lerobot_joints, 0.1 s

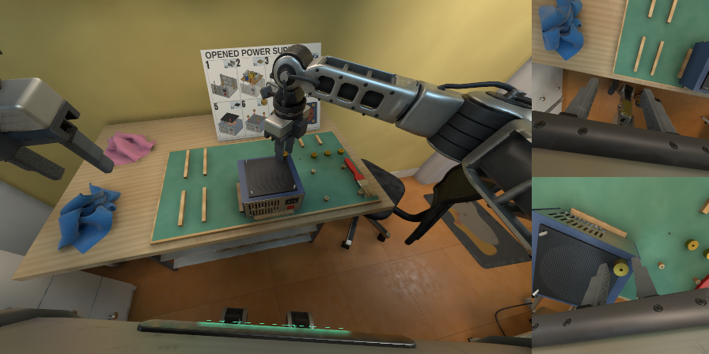R joints 82 16 -81 83 -99 96 15, 473 -30 122, 0 0 -100, 78 -63 0, 32. L joints 102 83 -70 140 107 -106 -107, 281 293 260, 16 3 -99, 23 -97 0, 61. Torso joints 451. Base. Head 3 51. Camera 116 3 458, 62 3 -78, 5 -100 0
{"right_j1.pos": 81.7, "right_j2.pos": 15.8, "right_j3.pos": -81.0, "right_j4.pos": 83.0, "right_j5.pos": -98.8, "right_j6.pos": 95.7, "right_j7.pos": 15.0, "right_grip.pos": 29, "left_j1.pos": 102.2, "left_j2.pos": 82.5, "left_j3.pos": -69.9, "left_j4.pos": 139.6, "left_j5.pos": 107.2, "left_j6.pos": -106.1, "left_j7.pos": -107.4, "left_grip.pos": 55, "t1.pos": 451.3, "forward.pos": 0.0, "left.pos": 0.0, "turn_left.pos": 0.0, "pan.pos": 2.6, "tilt.pos": 51.3}

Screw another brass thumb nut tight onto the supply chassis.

{"right_j1.pos": 83.1, "right_j2.pos": 16.2, "right_j3.pos": -80.4, "right_j4.pos": 82.4, "right_j5.pos": -97.6, "right_j6.pos": 96.7, "right_j7.pos": 8.5, "right_grip.pos": 29, "left_j1.pos": 102.2, "left_j2.pos": 82.5, "left_j3.pos": -69.9, "left_j4.pos": 139.6, "left_j5.pos": 107.2, "left_j6.pos": -106.1, "left_j7.pos": -107.4, "left_grip.pos": 55, "t1.pos": 451.3, "forward.pos": 0.0, "left.pos": 0.0, "turn_left.pos": 0.0, "pan.pos": 2.6, "tilt.pos": 51.3}
